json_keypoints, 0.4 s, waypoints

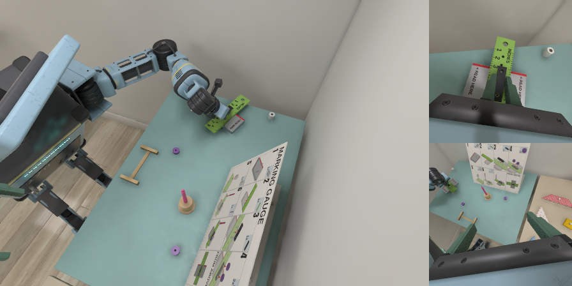R 433 -144 381, 46 45 -76, 69 -72 0, 110. L 491 552 59, 11 64 -76, 99 -16 1, 19. Base. Camera 831 -50 862, -30 46 -84, 84 55 0
{"right": {"points": [377.0, -198.1, 473.1, 387.5, -97.5, 381.4, 477.6, -191.2, 381.1]}, "left": {"points": [478.3, 475.2, 150.9, 510.1, 548.9, 59.6, 471.9, 554.9, 59.3]}, "base": [0.0, 0.0, 0.000]}

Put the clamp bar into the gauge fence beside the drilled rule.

{"right": {"points": [377.1, -197.8, 472.8, 387.6, -97.3, 381.2, 477.7, -191.0, 380.9]}, "left": {"points": [478.2, 475.5, 140.7, 501.1, 550.5, 49.3, 481.0, 553.7, 49.2]}, "base": [0.0, 0.1, 0.000]}
